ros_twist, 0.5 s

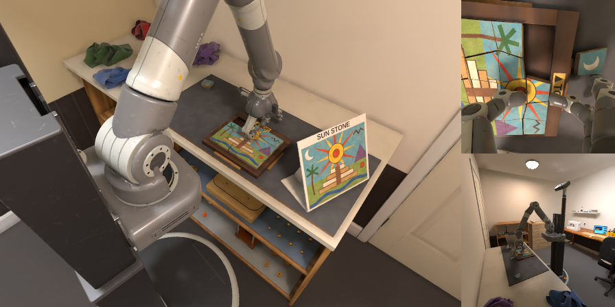R 546 90 842, 5 1 -100, 99 15 5, 37, tips 0 -31 158, 30 99 175, 0 29 160, -30 100 174. Base. Camera -64 -411 1570, 46 49 -74, 75 -66 3

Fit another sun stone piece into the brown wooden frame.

twist: {linear: {x: 0.001, y: 0.002, z: 0.013}, angular: {x: -0.01, y: 0.01, z: -0.01}}
gripper: {position: 0.039}
thumb: {thumb_x: 0.000, thumb_y: -0.003, thumb_z: 0.000}
index: {index_x: 0.000, index_y: 0.028, index_z: -0.021}
middle: {middle_x: 0.000, middle_y: 0.003, middle_z: 0.000}
ring: {ring_x: 0.000, ring_y: 0.029, ring_z: -0.021}
cmd_vel: {linear: {x: 0.000, y: 0.000}, angular: {z: 0.000}}
